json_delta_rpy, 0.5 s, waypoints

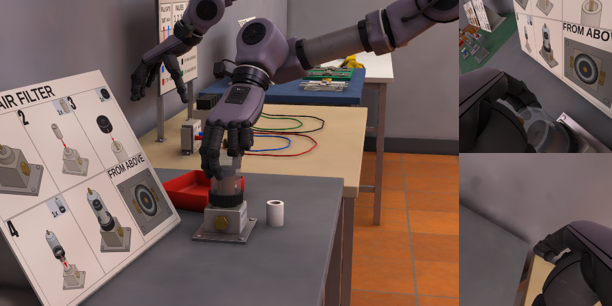R 621 45 173, 0 0 -100, 100 0 0, 96, tips 15 -12 123, 26 105 124, 5 106 125, -16 106 122, -40 102 103. L 353 357 114, -1 -1 -100, -16 -99 1, 59, tips 15 -10 125, 24 -84 125, 5 -84 125, -11 -40 66, -27 -38 59. Base. Camera -59 1463 410, 33 -91 -23, -94 -34 0

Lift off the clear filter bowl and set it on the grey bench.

{"right": {"position": {"x": 0.1, "y": 0.3, "z": 0.0}, "rotation": {"roll": 0.0, "pitch": -0.1, "yaw": 0.0}, "thumb": {"thumb_x": -0.1, "thumb_y": 0.0, "thumb_z": 0.0}}, "left": {"position": {"x": -0.4, "y": 0.1, "z": 0.3}, "rotation": {"roll": 0.4, "pitch": -0.5, "yaw": -60.5}, "thumb": {"thumb_x": 0.3, "thumb_y": 0.8, "thumb_z": 0.0}, "index": {"index_x": 0.5, "index_y": -0.4, "index_z": 0.0}, "middle": {"middle_x": 0.0, "middle_y": 0.2, "middle_z": 0.0}, "ring": {"ring_x": -0.1, "ring_y": 0.0, "ring_z": 0.1}, "little": {"little_x": -0.1, "little_y": 0.0, "little_z": 0.1}}}
